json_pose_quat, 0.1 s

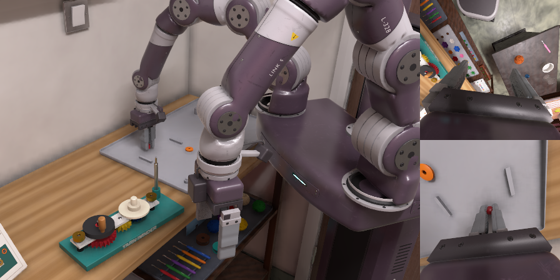R 330 -513 25, 0 0 -100, 91 42 0, 14. L 378 167 233, 0 0 -100, 0 100 0, 94. Base. Camera 623 717 743, -33 -81 -48, -93 36 5
{"right": {"position": [0.330, -0.513, 0.025], "rotation": [0.002, -0.537, -0.843, -0.001], "gripper": 0.014}, "left": {"position": [0.378, 0.167, 0.233], "rotation": [0.001, 0.000, -1.000, -0.001], "gripper": 0.094}, "base": [0.000, 0.000, 0.000]}

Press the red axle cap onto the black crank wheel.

{"right": {"position": [0.345, -0.486, 0.047], "rotation": [0.003, -0.537, -0.844, -0.001], "gripper": 0.000}, "left": {"position": [0.378, 0.168, 0.233], "rotation": [0.001, 0.000, -1.000, 0.000]}}
